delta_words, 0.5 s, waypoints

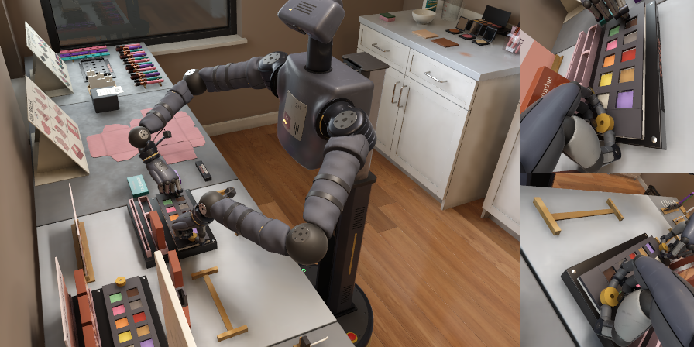R -298 978 1304, 0 100 0, 78 0 -62, 10, tips 16 29 106, 18 65 107, 6 43 68, -10 40 61, -21 40 55. L -195 978 1069, 1 100 -1, 82 -1 -58, 10, tips 18 -29 106, 18 -65 107, 6 -43 68, -10 -40 60, -21 -40 55. Base. Camera 1019, 1 56 83, 100 -1 0

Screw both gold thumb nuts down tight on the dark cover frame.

R away 2 cw 44 close 10t501507498i501494498m500501496r500501497l500501497 L left 2 away 1 cw 44 close 10t500494498i501507498m500499496r500499497l500499497
